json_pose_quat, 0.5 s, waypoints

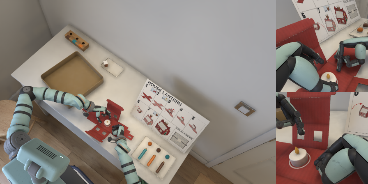R 539 21 11, -11 74 -66, 99 15 0, 0, tips 18 37 68, 14 40 105, 5 36 63. L 529 80 64, -20 -60 -77, -95 31 1, 31, tips 13 -9 105, 12 -69 105, 5 -37 62. Base. Camera 233 -330 1549, 35 24 -91, 68 -73 7
{"right": {"position": [0.539, 0.021, 0.011], "rotation": [0.311, -0.593, -0.692, -0.269], "gripper": 0.000, "thumb": [0.018, 0.037, 0.068], "index": [0.014, 0.040, 0.105], "middle": [0.005, 0.036, 0.063]}, "left": {"position": [0.529, 0.080, 0.064], "rotation": [0.274, 0.556, -0.760, 0.195], "gripper": 0.031, "thumb": [0.013, -0.009, 0.105], "index": [0.012, -0.069, 0.105], "middle": [0.005, -0.037, 0.062]}, "base": [0.000, 0.000, 0.000]}

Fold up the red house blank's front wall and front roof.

{"right": {"position": [0.540, 0.021, 0.004], "rotation": [0.310, -0.596, -0.692, -0.265], "index": [0.009, 0.054, 0.107]}, "left": {"position": [0.502, 0.075, 0.124], "rotation": [0.139, 0.672, -0.712, 0.148]}}
